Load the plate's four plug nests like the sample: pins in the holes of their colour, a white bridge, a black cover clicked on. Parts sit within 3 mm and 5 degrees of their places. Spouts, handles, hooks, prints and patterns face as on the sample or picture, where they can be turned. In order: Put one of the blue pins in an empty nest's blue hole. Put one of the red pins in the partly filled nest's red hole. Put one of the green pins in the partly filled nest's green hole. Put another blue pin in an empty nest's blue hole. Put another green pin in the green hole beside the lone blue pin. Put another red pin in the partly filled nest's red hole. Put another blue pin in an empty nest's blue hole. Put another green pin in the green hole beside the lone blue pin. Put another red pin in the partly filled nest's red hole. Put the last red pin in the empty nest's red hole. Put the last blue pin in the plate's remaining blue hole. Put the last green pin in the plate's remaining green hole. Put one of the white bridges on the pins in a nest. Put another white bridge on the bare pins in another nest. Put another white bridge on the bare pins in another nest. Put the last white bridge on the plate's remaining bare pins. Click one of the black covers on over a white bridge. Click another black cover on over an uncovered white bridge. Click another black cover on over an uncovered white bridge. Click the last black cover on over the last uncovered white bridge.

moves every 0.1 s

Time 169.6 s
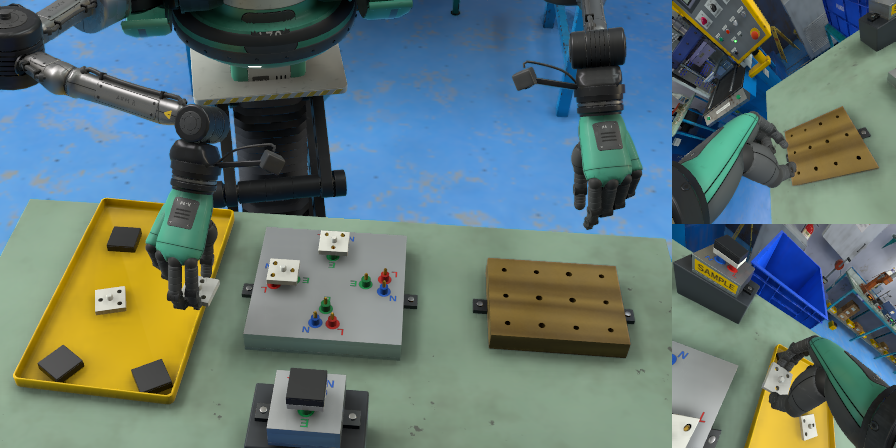C543 R455722464499600501475501403041t515518624i524573626m507573626r490541560l478540554e386670528 L589708486500600501485499599013t515473624i515433626m507456574r490460566l479461560e594672592

R559499502499493500500e543500486
R559500502499493500500e545501488
R558501502500493499500e546501491
R554504503500493499500e543503494
R548507502499494500500e540505497
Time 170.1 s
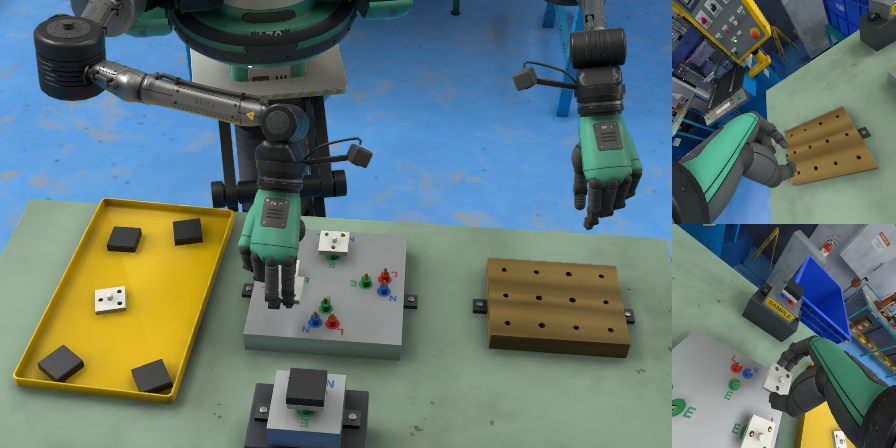C543 R485723465499600501487501401041t515518624i524573626m507573626r490541560l478540554e410670523 L589708486500600501485499599013t515473624i515433626m507456574r490460566l479461560e594672592

R537513502499496500500e532508499
R521514501
R508512500500499499500
hold
R500502500
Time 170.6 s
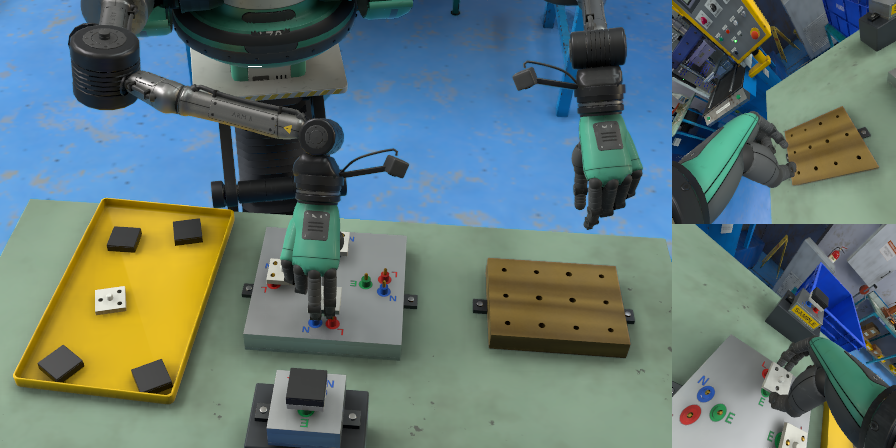C543 R496729465499600501491501400041t515518624i524573626m507573626r490541560l478540554e419674522 L589708486500600501485499599013t515473624i515433626m507456574r490460566l479461560e594672592

Rm499496499r500501499l500501499
hold
hold
hold
R499500501499500500500
R499501501
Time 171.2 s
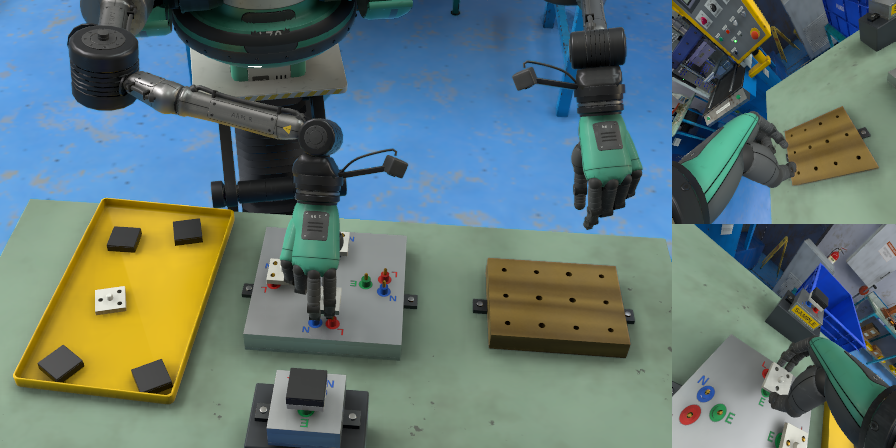C543 R495729465500600500491500400041t515517624i524573626m506573625r490542559l478541553e419674522 L589708486500600501485499599013t515473624i515433626m507456574r490460566l479461560e594672592

R500503501499500501500
R500505500
R500506500
R500506500
R500506501
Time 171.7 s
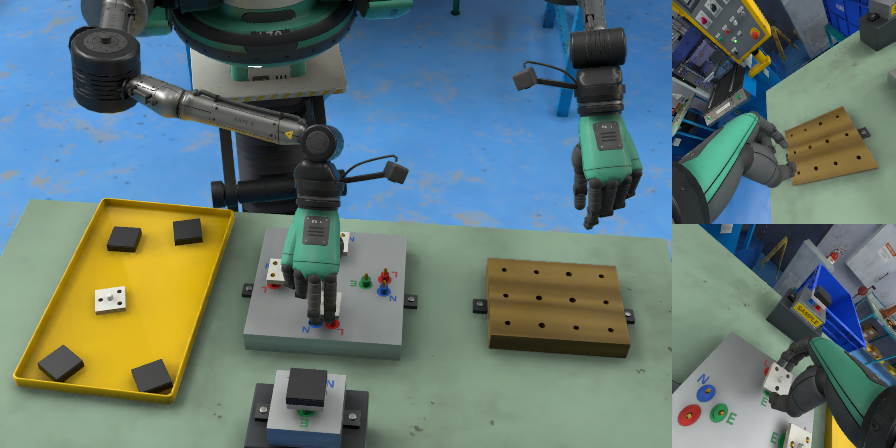C543 R496732465499600499491499400041t515517624i524573626m506573625r490542559l478541553e419675522 L589708486500600501485499599013t515473624i515433626m507456574r490460566l479461560e594672592

R500506501
R499504500
R499502500
R500500500
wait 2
Rt500504500i500498500m500498500
R500499500t500501500i500499500m500499500
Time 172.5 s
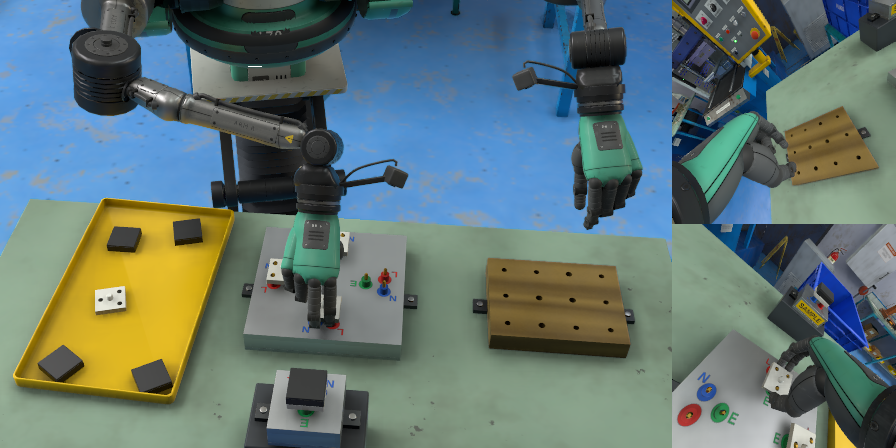C543 R495734465499600499491499400041t515517624i524573626m506573626r490542559l478541553e419676522 L589708486500600501485499599013t515473624i515433626m507456574r490460566l479461560e594672592

R500498500t500499500i500501500m500501500
R500497500t500499500i500502500m500502500
R500492500t500498500i500503500m500503500
R498486501t500497500i500503500m500503500
R493478502t500494500i500508500m500507500r500500502l500500502
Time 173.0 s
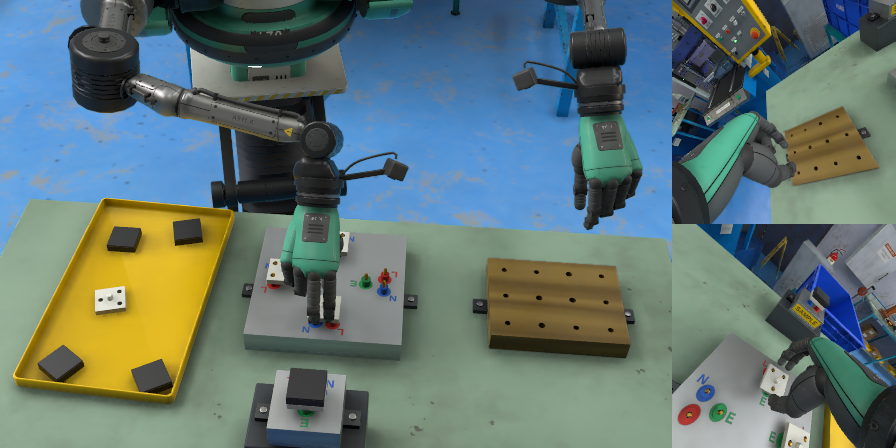C543 R495729465499600499491499400048t515514624i524576626m506576626r490542559l478541553e419674522 L589708486500600501485499599013t515473624i515433626m507456574r490460566l479461560e594672592

R484473503500499500500t500497500i500506500r500500503l500499504e483485500
R468476505501497500500r500500504l500499503e464485502
R454485508501495500500e449490505
R445493509501494500500r500500502l500500502e442497509
R443498510501494500500r500500502e441499514
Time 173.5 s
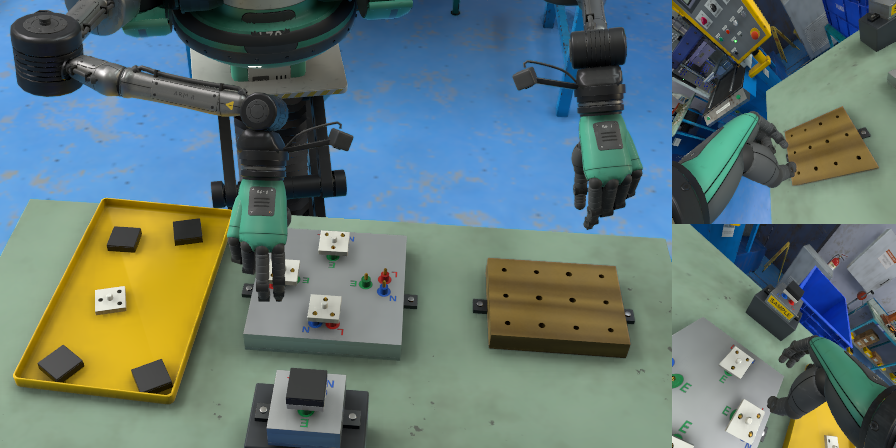C543 R475721469499600499498499400055t515512624i524582626m506582626r490542563l478540557e399669524 L589708486500600501485499599013t515473624i515433626m507456574r490460566l479461560e594672592

R444500510501494500500e442501519
R445500510501494500500l501500501e445502523
R445499510501494500500r500499501e448503527
R444500510501494500500l501499501e449504532
R444499510500495500500r500499501
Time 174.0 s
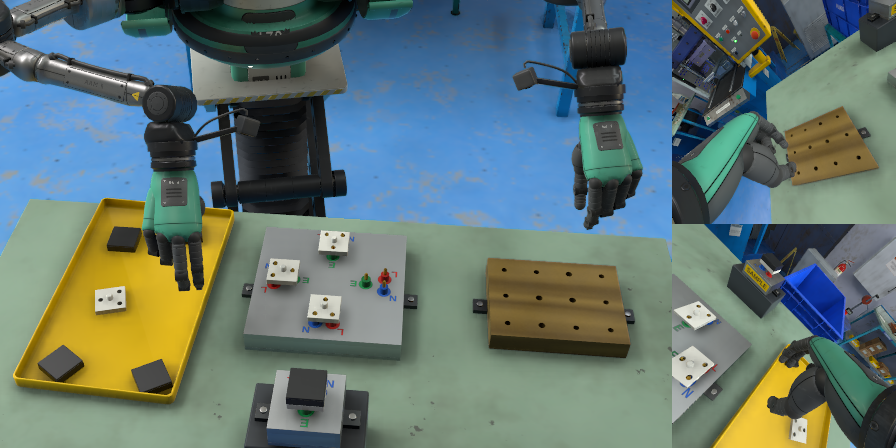C543 R447721474499600499509500400055t515512624i524582626m506582626r490541565l479540559e371670536 L589708486500600501485499599013t515473624i515433626m507456574r490460566l479461560e594672592

R444500510500495500500
R445502509501494500500
R448505509501494500500
R455514508501495500500
R464523507500496500500
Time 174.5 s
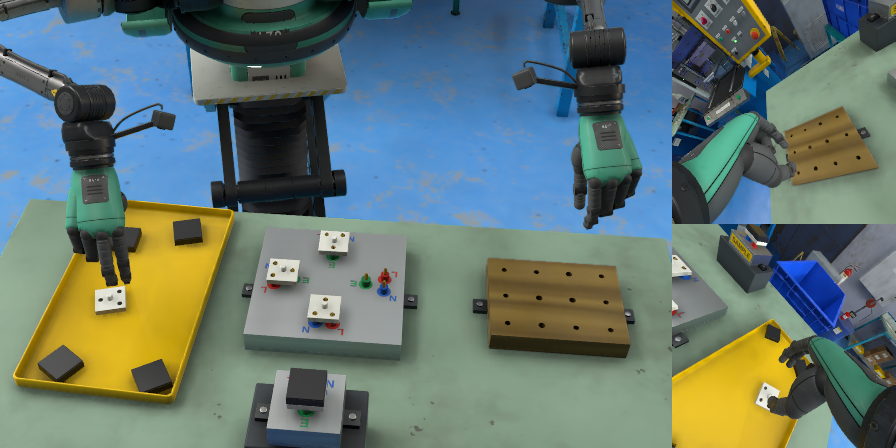C543 R421725478500600500518500402055t515512624i524582626m506582626r490540566l479539559e353675556 L589708486500600501485499599013t515473624i515433626m507456574r490460566l479461560e594672592

R476531504
R486533502500499500500
R494528501
R498519501
R500509500
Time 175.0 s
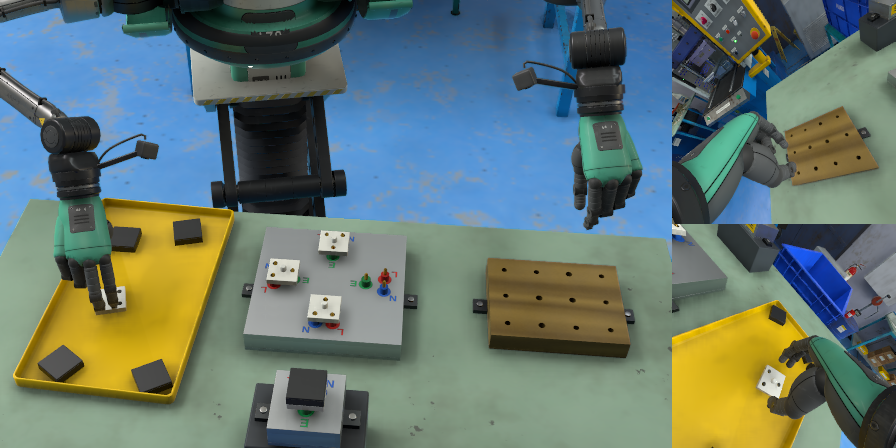C543 R416738479499600500520500402055t515512624i524582626m506582626r490540566l479539559e350678561 L589708486500600501485499599013t515473624i515433626m507456574r490460566l479461560e594672592

R500503500
hold
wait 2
R500501500
R500503500
R500505500
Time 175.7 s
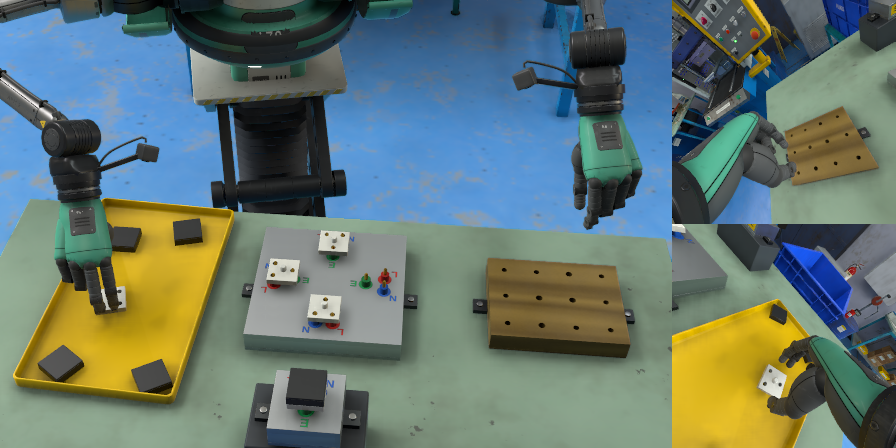C543 R416739479499600499519500402055t515512624i524582626m506582626r490540566l479539559e350679561 L589708486500600501485499599013t515473624i515433626m507456574r490460566l479461560e594672592

R500506500
R500506500
R500506500e501497498
R500506500
R500505500
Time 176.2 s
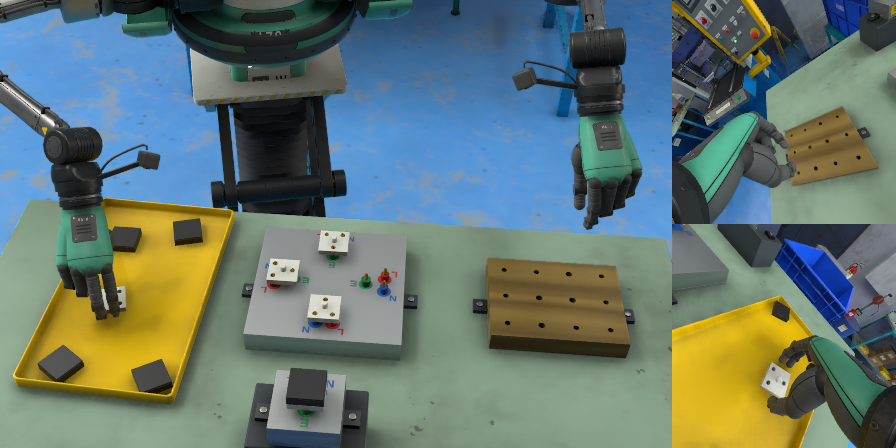C543 R416742479499600500519500402055t515512624i524582626m506582626r490540566l479539559e350678560 L589708486500600501485499599013t515473624i515433626m507456574r490460566l479461560e594672592

R500504501
R500503500
R500503500
R500503500
R500504501
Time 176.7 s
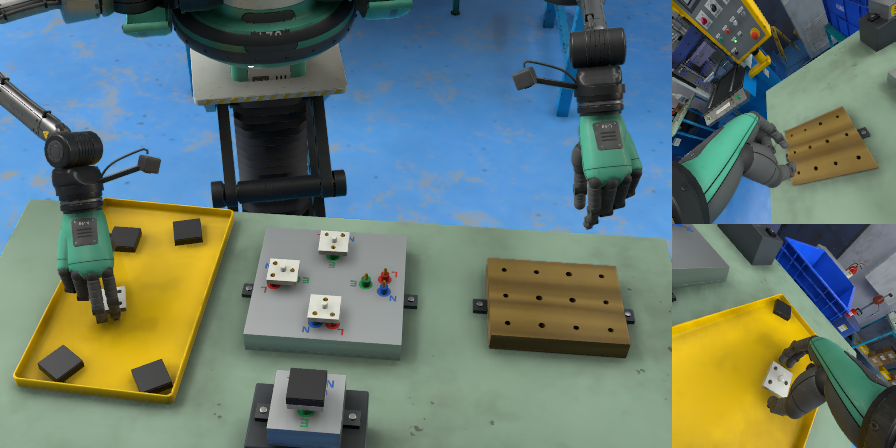C543 R416744479499600499519499402055t515512624i524582626m506581625r490540566l479539559e350679560 L589708486500600501485499599013t515473624i515433626m507456574r490460566l479461560e594672592

R500500500m501501500
hold
hold
hold
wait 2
R500500501t500504500i500496500m500496500
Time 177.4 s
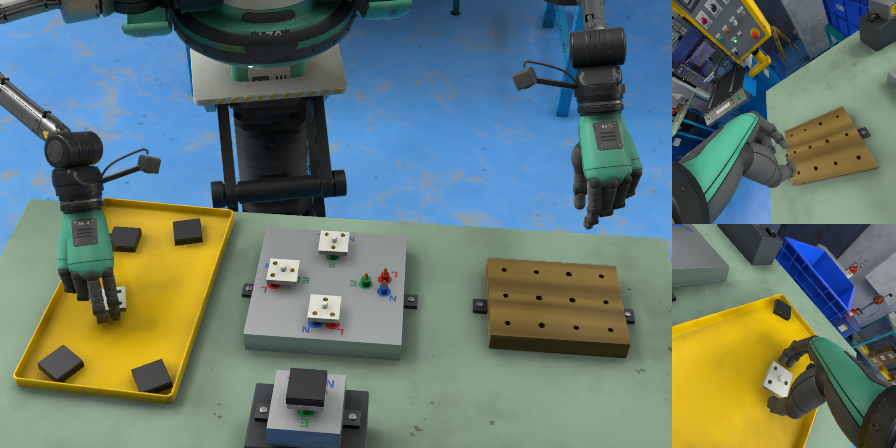C543 R416744479499600499519500402055t515512624i524582626m507582625r490540566l479539559e350679560 L589708486500600501485499599013t515473624i515433626m507456574r490460566l479461560e594672592

Rt500505500i500495500m500495500
Rt500505500m500495500
Rt500504500i500494500m500495500
Rt500504500i500494500m500495500
R500500500t500504500i500494500m500495500
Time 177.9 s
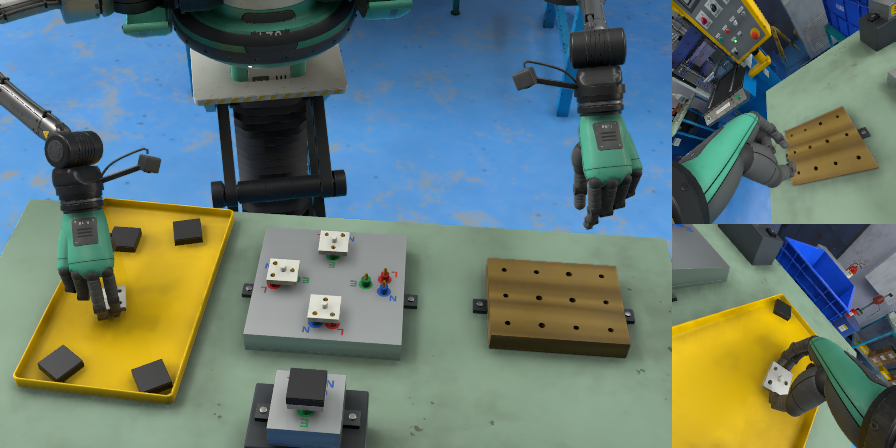C543 R416744479500600499519500402042t515517624i524574626m507575625r490540566l479539559e350679560 L589708486500600501485499599013t515473624i515433626m507456574r490460566l479461560e594672592

Rt500499500i500493500m500495500
Rt500504499i499497499m500499499
R500498500t500507499m499499499r500500497l500500498
R500493500t501508499
R501484500t501508500i500497500m500497500l501500497
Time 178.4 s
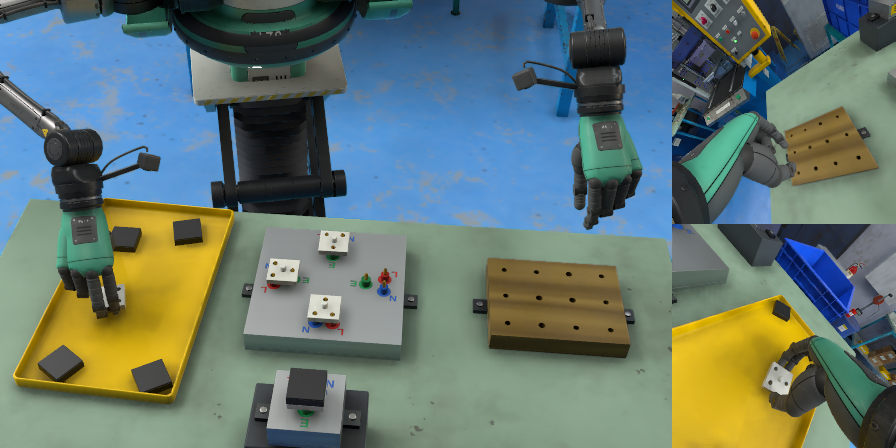C543 R416742479499600500520500402041t515518624i523574625m506574625r490540563l479539558e350679560 L589708486500600501485499599013t515473624i515433626m507456574r490460566l479461560e594672592

R502473500i500495500r500500497
R506463500l500500498
R518458500501502500500
R532461500501503500500r500501498l500501498
R545473501501504500500e520488469
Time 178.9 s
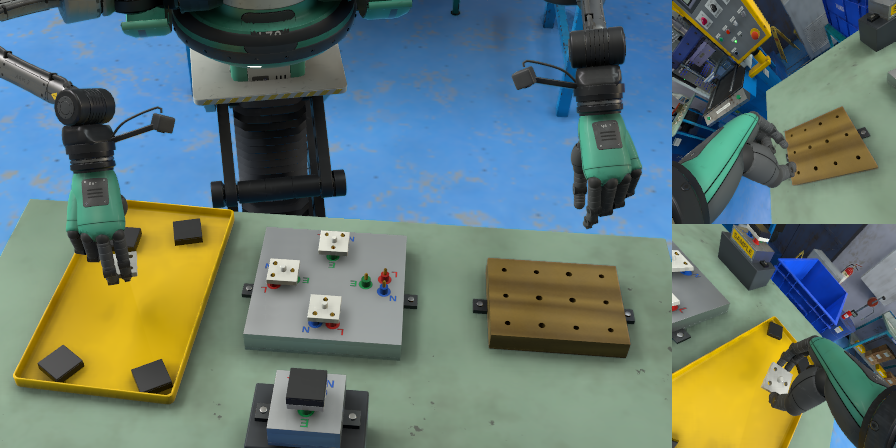C543 R425724479500600500517500401040t515518625i524573626m507573626r491541560l479540555e352675557 L589708486500600501485499599013t515473624i515433626m507456574r490460566l479461560e594672592

R553486501500504501500e529488462
R556495501500504501500e533491461
R557499501500505500500e539492461
R557501501500505500500
R557500501499505500500
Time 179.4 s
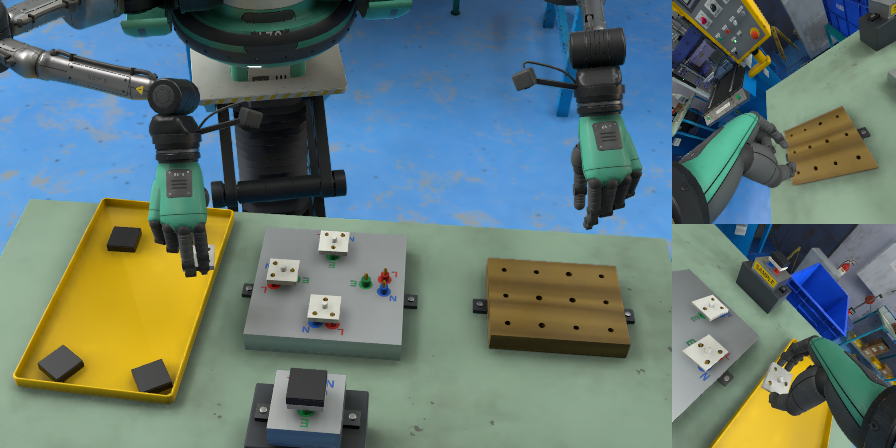C543 R454722479499600501509501400040t515518625i524573626m507573626r491541559l479540554e370670538 L589708486500600501485499599013t515473624i515433626m507456574r490460566l479461560e594672592

R557499501499504500500
R557500501499505499500e551496474
R557500501500505499500e553495478
R557499501500505500500e556497482
R557499501500504500500e558500486
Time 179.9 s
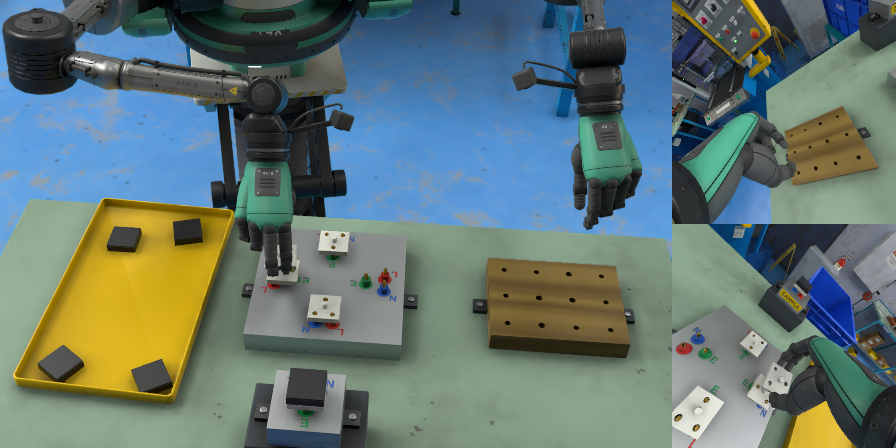C543 R483722480499600501500501400040t515518625i524573626m507573626r491541559l479540554e397669525 L589708486500600501485499599013t515473624i515433626m507456574r490460566l479461560e594672592

R557499501499504500500e559500491
R556501501499504500500e559501496
R554502501499505500500e557502501
R548507501499504499500
R538513501499503499500
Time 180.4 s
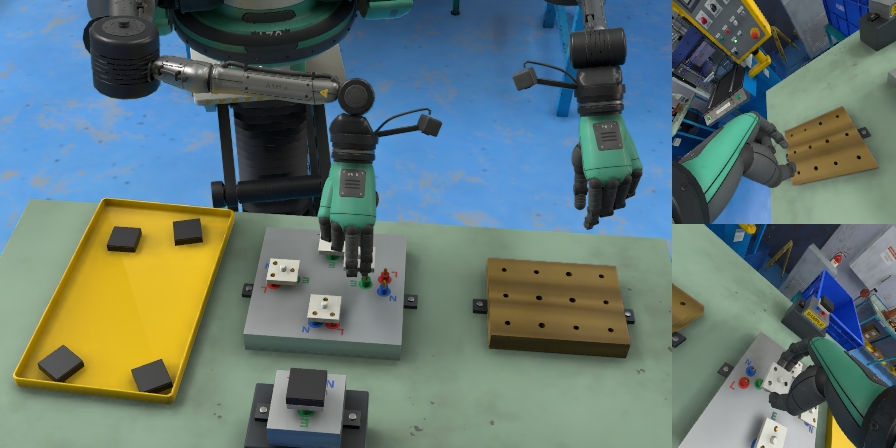C543 R510724480499600501492501400040t515518625i524573626m507573626r491541559l479540554e426670523 L589708486500600501485499599013t515473624i515433626m507456574r490460566l479461560e594672592

R522515501
R509513500
R501507500
R500502500
hold
R500500500
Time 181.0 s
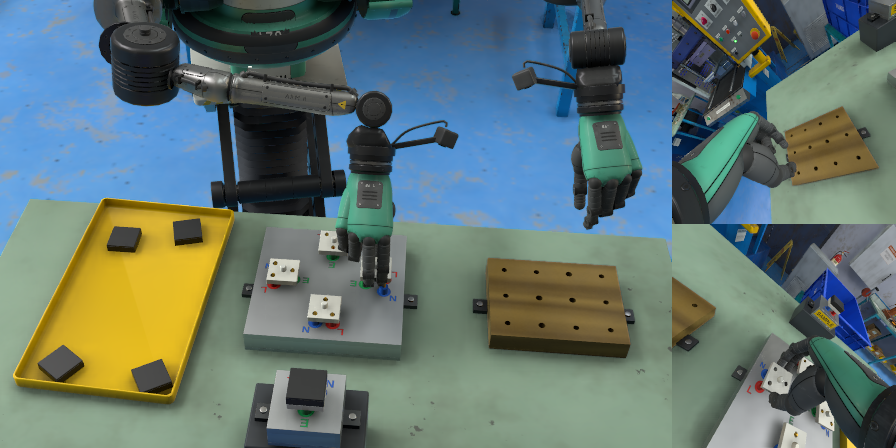C543 R514729480500600500492500400040t515518625i524573626m507573626r491541559l479540554e433673524 L589708486500600501485499599013t515473624i515433626m507456574r490460566l479461560e594672592

hold
R499500500500501500500
hold
hold
hold
R500501500501499501500
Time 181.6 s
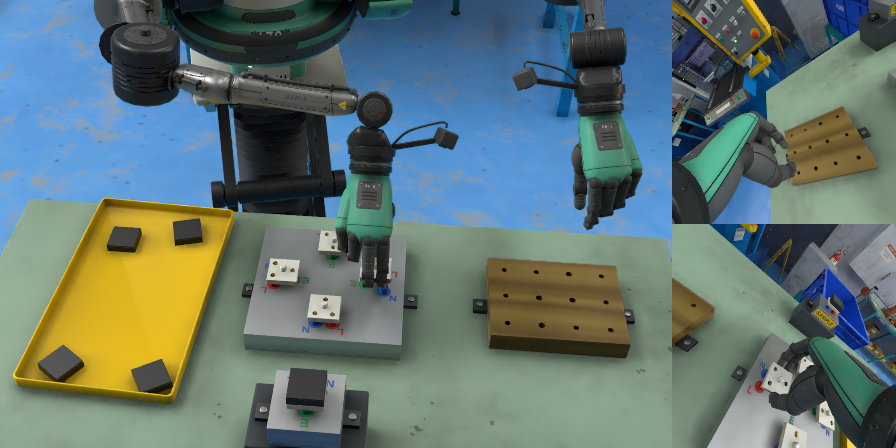C543 R514729480500600500491500400040t515518625i524573626m507573626r491541559l479540554e433673524 L589708486500600501485499599013t515473624i515433626m507456574r490460566l479461560e594672592

R499502500
R499504500501500500500
R499505500
R500506500
R500506501
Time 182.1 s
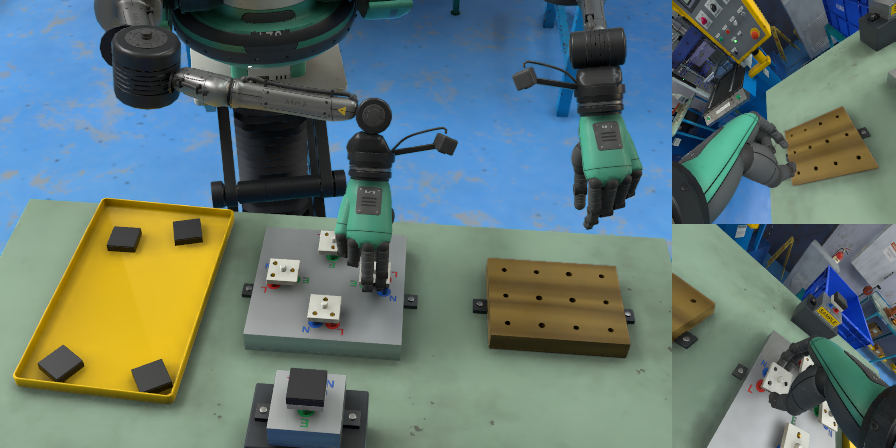C543 R514732480499600502491502400040t515518625i524573626m507573626r491541559l479540554e433675524 L589708486500600501485499599013t515473624i515433626m507456574r490460566l479461560e594672592

R500506501
R500505501
hold
hold
hold
Rt500505499i500498499m500498499
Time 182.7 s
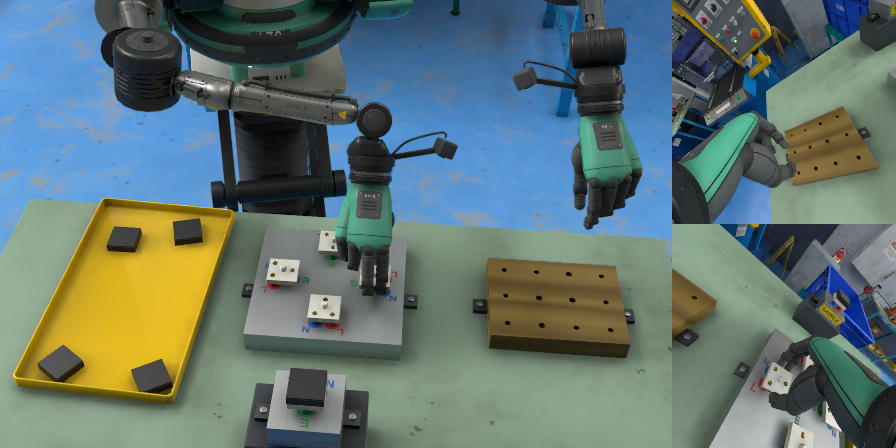C543 R514733480499600502491502400040t515518625i524573626m507573626r491541559l479540554e433676524 L589708486500600501485499599013t515473624i515433626m507456574r490460566l479461560e594672592

R500499500t500501500i500499500m500499500
R500498500t500499500i500501500m500501500
R500497500t500499500i500502500m500502500
R499492500t500498500i500502500m500503500
R498485499t500497500i500503500m500503500
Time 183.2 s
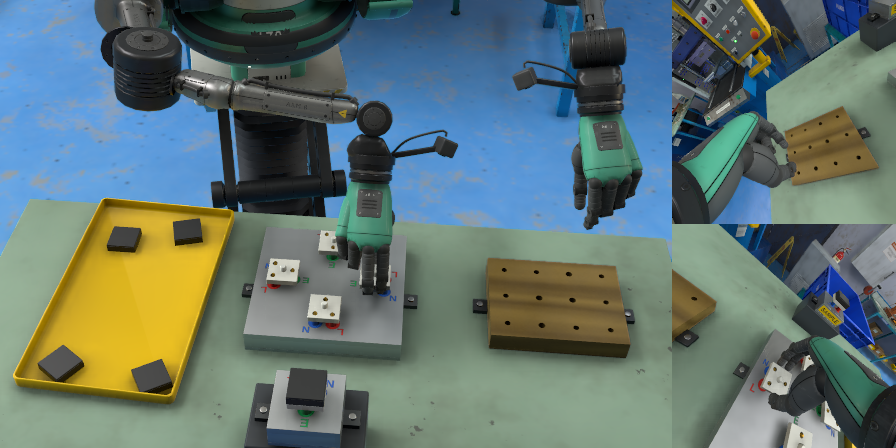C543 R514732480499600502491502400044t515516625i524575626m507575626r491541559l479540554e433675524 L589708486500600501485499599013t515473624i515433626m507456574r490460566l479461560e594672592

R492477497500503500500t500494500i500508500m500506500r500500502l500500502e494485500
R484473493499506500500t500496500i500507500
R468477486499512500500t500498500l500500503
R455486479499517500500t500501499i500499499m500499499r499499505l500499504
R447494476500520500500t501506499i499496499m499496499r499499504l500499503
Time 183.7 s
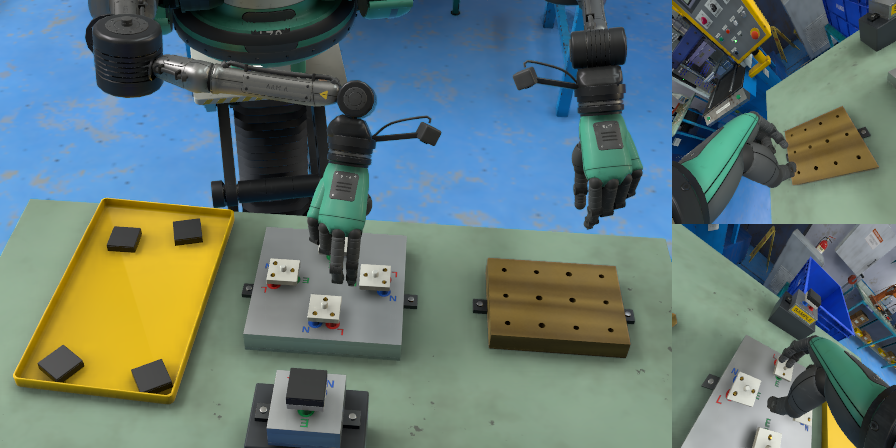C543 R502721475500600500476500403055t515512625i524582626m507581625r490541562l479540557e426670523 L589708486500600501485499599013t515473624i515433626m507456574r490460566l479461560e594672592

R446498475500520501500t500503500i500498500m500497500r500499504l500499502e476498497
R447500476500520501500t500503500i500499500m500499500r500500501e475498499
R448499476500520500500t500505500i500497500m500498500r500501498l501500498e478499499
R447499476500520500500t500502500i500499500m500499500r500501500l501500500e478501500
R446499476500520501500t500499500i500499500m500501500r500500501e482501500
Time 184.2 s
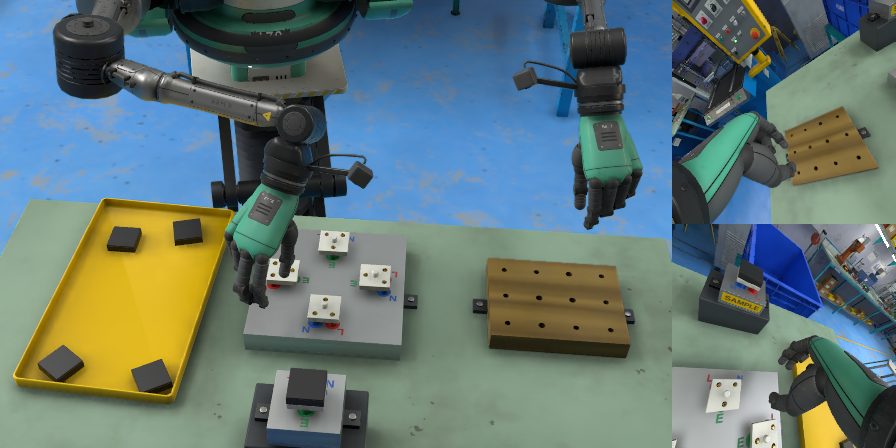C543 R475721462500600501444501417044t515518624i524577625m506577625r490541564l479539558e413669523 L589708486500600501485499599013t515473624i515433626m507456574r490460566l479461560e594672592

R447499476500521501500t500498500m500501500e485500501
R448500476500521500500l500500501
R448500476500520500500
R448503477500519500500
R455512480499517501500
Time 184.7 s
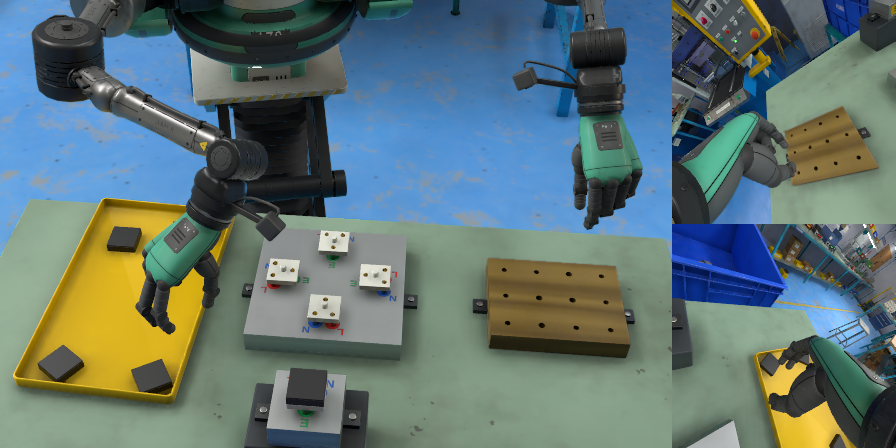C543 R448721450500600501418501442047t515516624i524578625m506578625r490540566l479539560e406671523 L589708486500600501485499599013t515473624i515433626m507456574r490460566l479461560e594672592

R463522483499514501500
R476531489500509500500
R486534494500505500500e502513499
R494529498
R498519499
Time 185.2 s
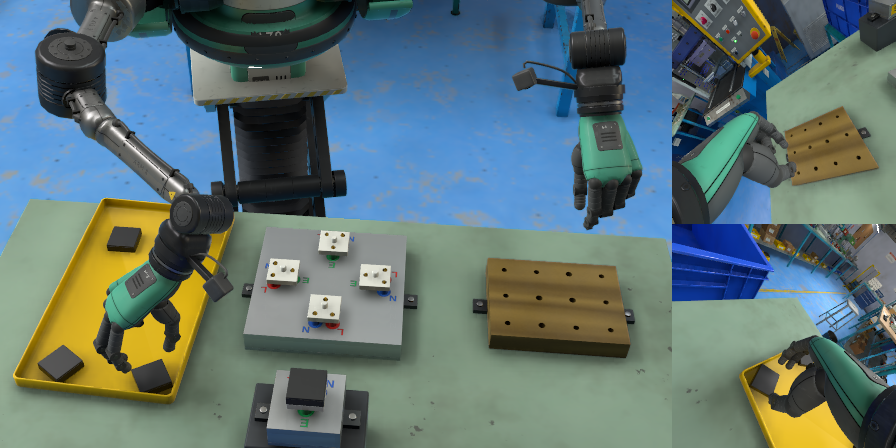C543 R436736445500600501410500455047t515516624i524578625m506578625r490540566l479539560e406677522 L589708486500600501485499599013t515473624i515433626m507456574r490460566l479461560e594672592

R500510500
hold
hold
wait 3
R500500501
R500502501
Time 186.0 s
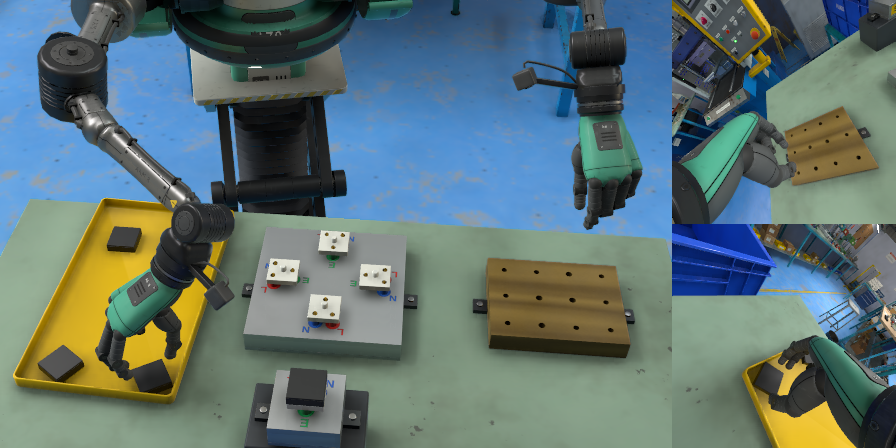C543 R436738445500600501411500455047t515516624i524578625m506578625r490540566l479539560e407679522 L589708486500600501485499599013t515473624i515433626m507456574r490460566l479461560e594672592

R499505500500501500500
R499506500
R500506500
R501506501
R500506501
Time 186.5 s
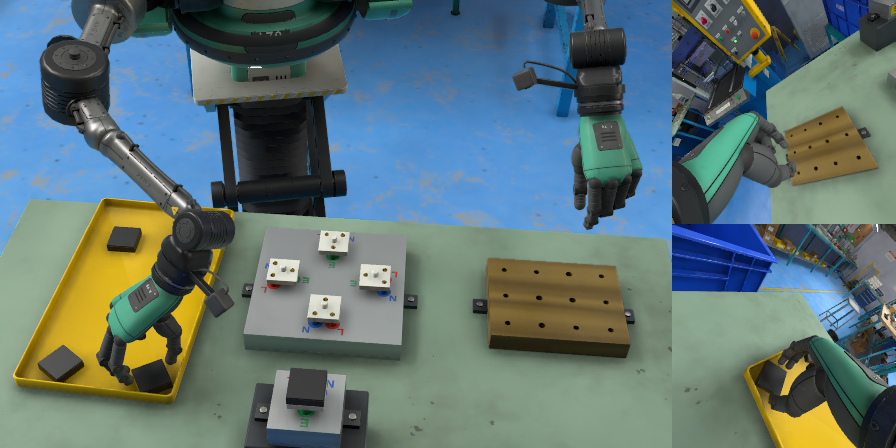C543 R436742445500600501410500456047t515516624i524578625m506578625r490540566l479539560e407680522 L589708486500600501485499599013t515473624i515433626m507456574r490460566l479461560e594672592

R500506501
R500505500
R500504500
R500503500
R500503500
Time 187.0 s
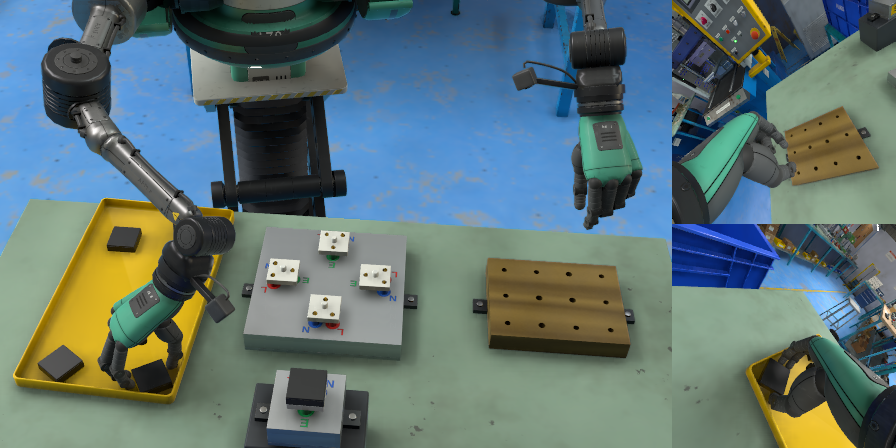C543 R436744445500600501410500456047t515516624i524578625m506578625r490540566l479539560e407681523 L589708486500600501485499599013t515473624i515433626m507456574r490460566l479461560e594672592

R500503500
R500503501
R500500500
Rt500499500
hold
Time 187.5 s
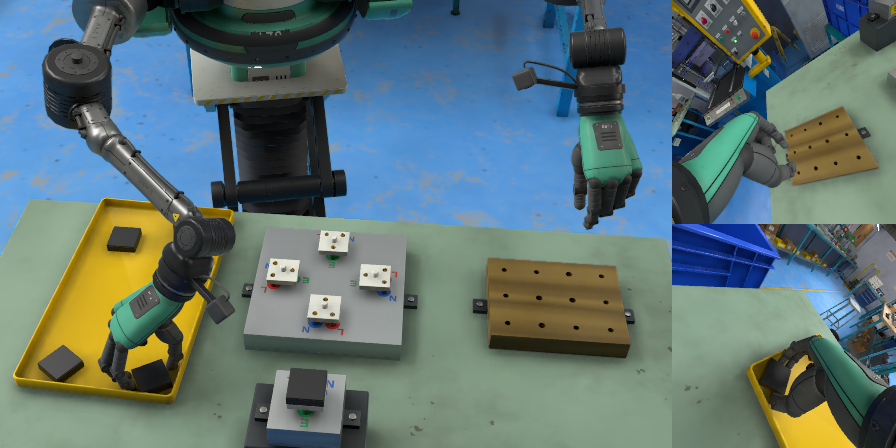C543 R436744445500600501410500456047t515516624i524578625m506578625r490540566l479539560e408682523 L589708486500600501485499599013t515473624i515433626m507456574r490460566l479461560e594672592

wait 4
R500500501t500505500i500495500m500495500
R500499501
Ri500495500
Rt500501500i500499500m499500500
Rt501515497i499494499m500494498r500500498l500500498
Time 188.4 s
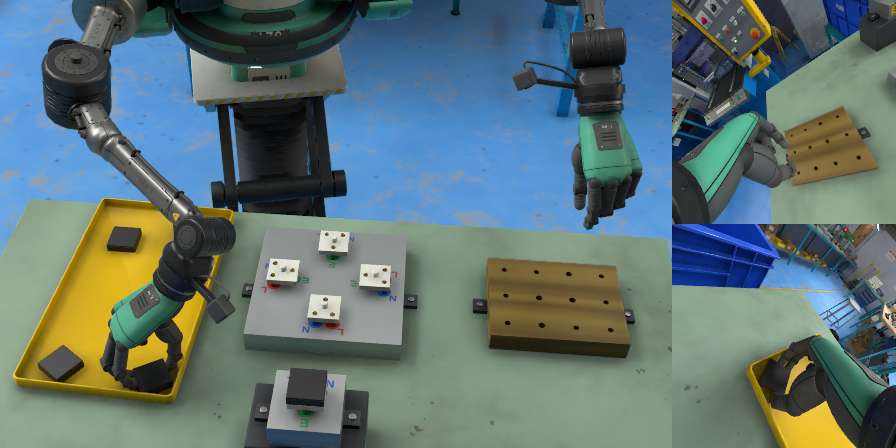C543 R436744445500600501410500456042t515518624i524574625m506574625r490540566l479539560e407682523 L589708486500600501485499599013t515473624i515433626m507456574r490460566l479461560e594672592

Rt502528493i498487497m500488496r500500497
Rt503536489i498483496m500483495l501500497
Rt503534489r500500497l501501497
R500496500t503534488i498481495m499482494r500500497
R500491500r500500497l501500498
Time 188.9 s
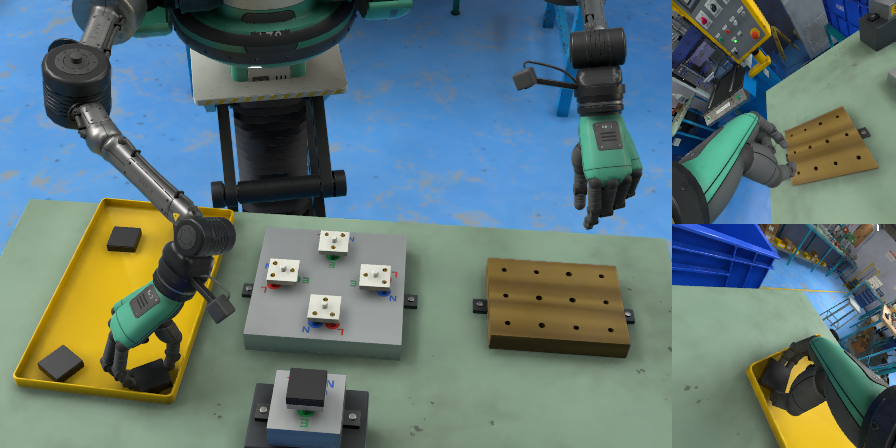C543 R436744445500600501410500456038t515521624i524574625m507574625r490540562l479540556e407682523 L589708486500600501485499599013t515473624i515433626m507456574r490460566l479461560e594672592

R500481500t503534489r500500497l500500498
R501471501500499500500
R507462503499496500500r500501497l500500498
R516458506499492500500
R525464509500487500500l500501498
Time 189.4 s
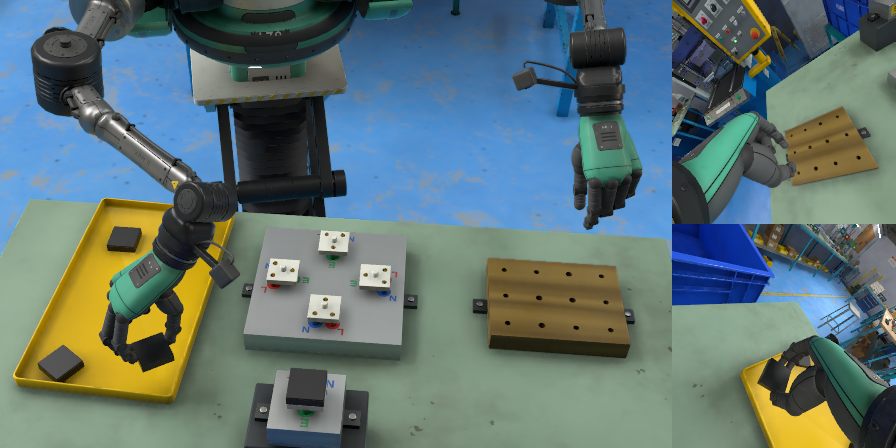C543 R439729446500600500413500451038t515521624i523574625m506574625r490541558l479540553e405675523 L589708486500600501485499599013t515473624i515433626m507456574r490460566l479461560e594672592

R532475512501484500500e502485500
R535488513501482500500r499501499e503488500
R537495513500481500500e503494500
R537499513500481500500t503534488l500501499e503499500
R536500514500481500500r500501499e505500499
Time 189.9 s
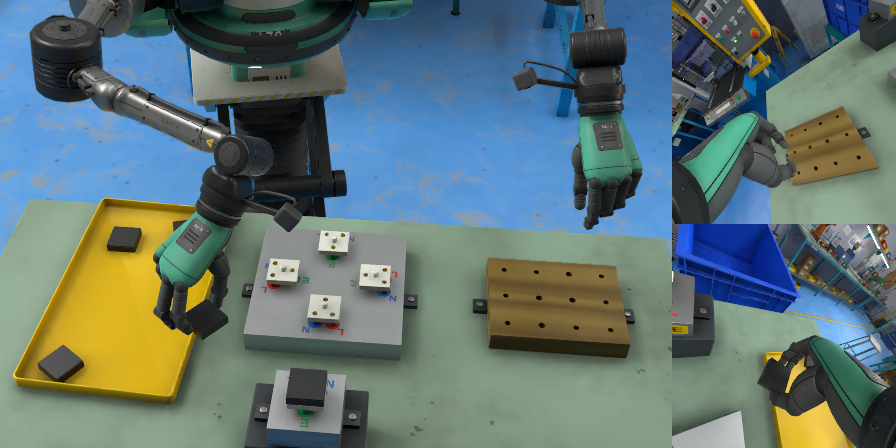C543 R457722452499600500432500427038t515521624i523574625m506574625r490542557l478541552e406671523 L589708486500600501485499599013t515473624i515433626m507456574r490460566l479461560e594672592

R536500513500481500500e505499500
R536500513500481499500e507499499
R537501514501482499500e507500500
R536500514501482500500e508500500
R536500513500481500500e510500499
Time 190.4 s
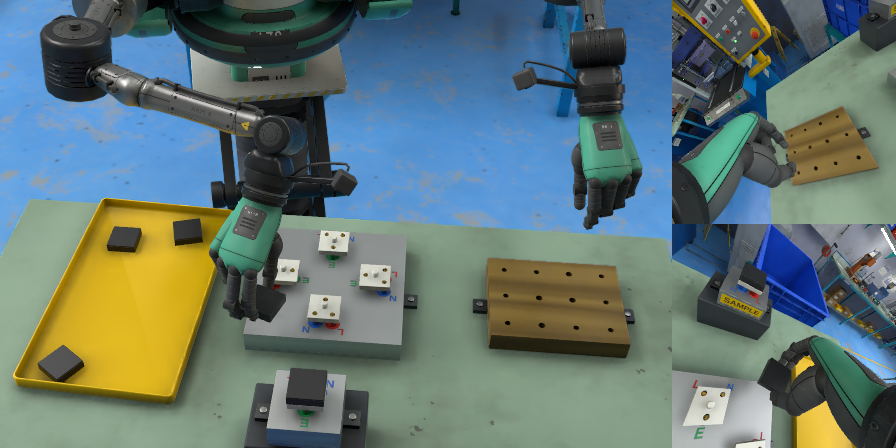C543 R475722459499600501460500409038t515521624i523574625m506574625r490542556l478542551e410670523 L589708486500600501485499599013t515473624i515433626m507456574r490460566l479461560e594672592

R536500513500481500500e510499500
R535503513500482499500
R533507512500483499500
R524512509500487500500
R514512505500493500500
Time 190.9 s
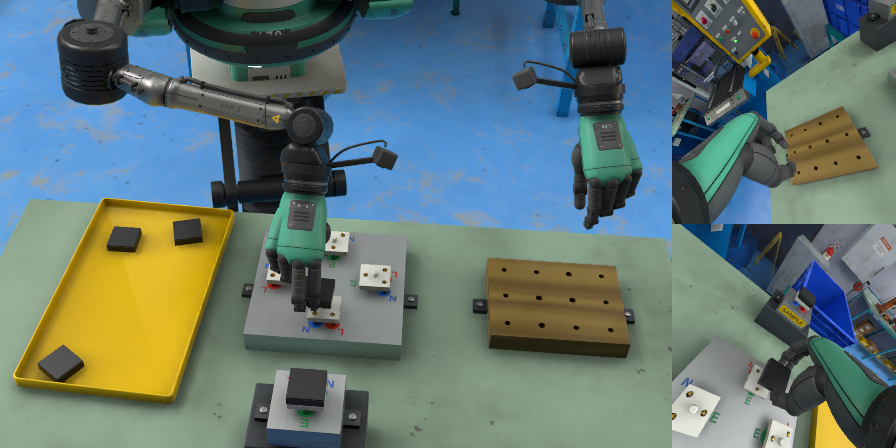C543 R492725465499600500489500401038t515521624i523574625m506574625r490542556l478542551e416672522 L589708486500600501485499599013t515473624i515433626m507456574r490460566l479461560e594672592

R505509502
R501505500500499499500
hold
hold
hold
R500500501
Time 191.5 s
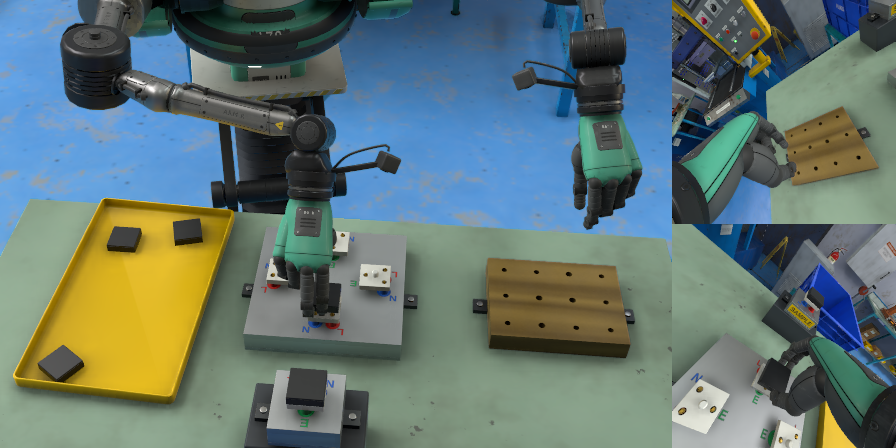C543 R493727465500600500491500400038t515521624i523574625m506574625r490542556l478542551e416673522 L589708486500600501485499599013t515473624i515433626m507456574r490460566l479461560e594672592

R500502502
R500504502
R500505501
R500505501
R500506501
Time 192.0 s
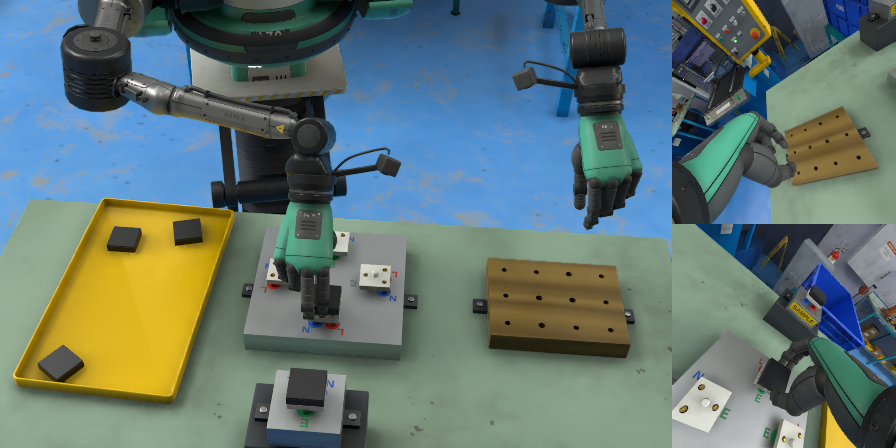C543 R493729466500600500491500400038t515521624i523574625m506574625r490542556l478542551e416674522 L589708486500600501485499599013t515473624i515433626m507456574r490460566l479461560e594672592

R500506501
R500506500
R500505500
R500507500
R500509500
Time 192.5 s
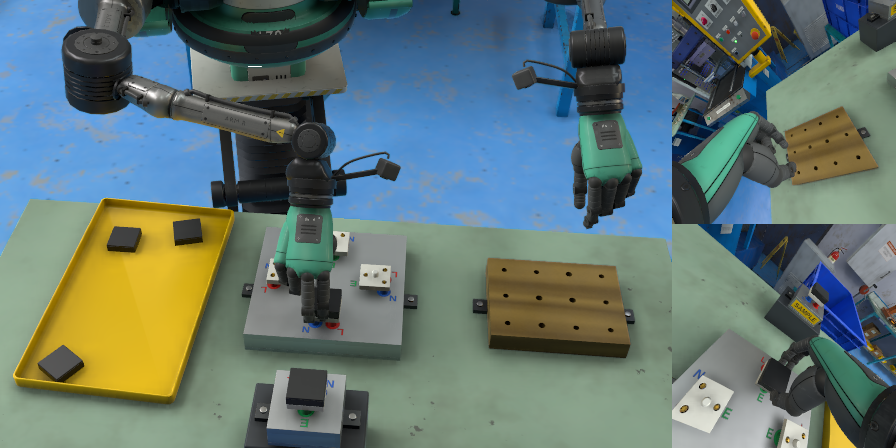C543 R493731466500600500491500400038t515521624i523573625m506573625r490542556l478542551e416675522 L589708486500600501485499599013t515473624i515433626m507456574r490460566l479461560e594672592

R500511500
R499511500
R499511500
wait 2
R499511501
R499513501
